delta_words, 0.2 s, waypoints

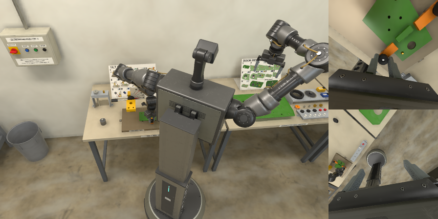R 597 689 992, 0 100 0, 88 0 -48, 110. L -65 1272 1130, 0 100 0, 78 0 62, 27. Base. Camera 1341, 2 71 70, 100 -3 0

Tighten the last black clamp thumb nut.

R right 0 L up 1 cw 3 open 15 B500500500
